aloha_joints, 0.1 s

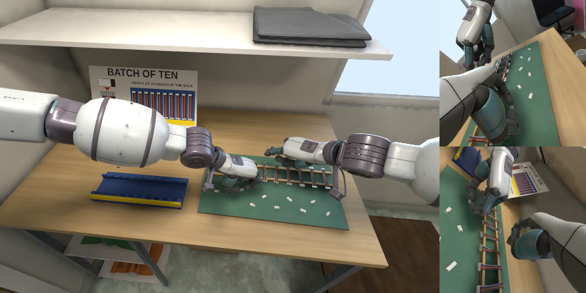R joints 96 70 -95 124 32 -32 21, 656 -235 94, 42 -10 -90, 57 80 18, 0, tips 45 96 117, 41 136 150, 7 49 80. L joints 111 33 -116 111 66 -25 15, 590 -73 31, 2 -7 -100, -27 96 -7, 4, tips 24 -40 133, 27 -72 135, 9 -56 79. Torso joints 468. Base. Head 0 46. Camera 203 0 630, 70 0 -72, 0 -100 0
[1.944, 0.580, -2.022, 1.941, 1.143, -0.441, 0.269, 0.03, 0.024, -0.040, 0.133, 0.027, -0.072, 0.135, 0.009, -0.056, 0.079, 1.675, 1.229, -1.663, 2.158, 0.566, -0.557, 0.375, 0.00, 0.045, 0.096, 0.117, 0.041, 0.136, 0.150, 0.007, 0.049, 0.080, 0.468, 0.000, 0.000, 0.000, -0.001, 0.798]

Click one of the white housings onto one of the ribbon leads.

[1.980, 0.574, -2.021, 1.863, 1.496, -0.430, -0.077, 0.00, 0.025, -0.047, 0.130, 0.028, -0.066, 0.132, 0.009, -0.056, 0.079, 1.674, 1.227, -1.663, 2.157, 0.565, -0.558, 0.376, 0.00, 0.045, 0.096, 0.117, 0.041, 0.136, 0.150, 0.007, 0.049, 0.080, 0.469, 0.000, 0.000, 0.000, -0.001, 0.798]
